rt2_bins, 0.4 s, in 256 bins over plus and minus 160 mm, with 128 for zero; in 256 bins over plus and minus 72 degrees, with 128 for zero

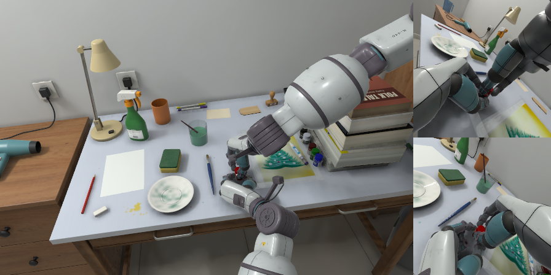R 685 -344 46, 1 -1 -100, 87 -50 1, 12, tips 29 42 153, 34 79 155, 8 69 152. L 686 -334 15, 44 -79 -43, -87 -49 1, 10, tips 23 -36 152, 23 -77 155, 9 -56 78. Camera 327 188 713, 53 -57 -63, -77 -63 -8

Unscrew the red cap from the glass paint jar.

0 128 129 128 128 128 128 230 130 106 136 130 142 132 128 133 130 129 129 128 128 128 128 255 128 128 128 128 128 128 128 128 128
